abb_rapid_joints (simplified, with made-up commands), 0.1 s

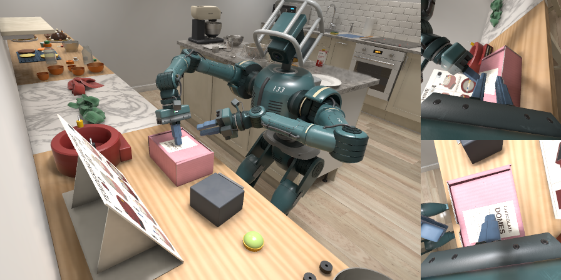R joints 111 11 -107 64 -53 73 -43, 547 18 984, 0 34 -94, 100 1 0, 0. L joints 100 50 -99 135 -151 42 4, 454 25 1009, 68 -64 -35, -47 -1 -88, 21. Torso joints 297. Base. Camera 950 776 1476, -51 -71 -49, -83 56 4
T_ROB_R: MoveAbsJ [111.1,11.1,-106.5,64.1,-52.7,73.4,-43.0], v10, fine, tool0;
T_ROB_R: g_MoveTo 0.0;
T_ROB_L: MoveAbsJ [100.5,50.0,-98.9,134.7,-150.6,42.4,3.7], v10, fine, tool0;
T_ROB_L: g_MoveTo 21.5;
Set_torso [297.1];
Set_base [0.0,0.0,0.0];

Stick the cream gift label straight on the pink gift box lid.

T_ROB_R: MoveAbsJ [110.0,8.6,-106.1,57.6,-52.3,75.8,-46.1], v300, fine, tool0;
T_ROB_R: g_MoveTo 0.8;
T_ROB_L: MoveAbsJ [104.9,56.6,-101.2,135.5,-144.9,37.2,-1.2], v300, fine, tool0;
T_ROB_L: g_MoveTo 61.5;
Set_torso [298.4];
Set_base [0.1,0.1,0.0];
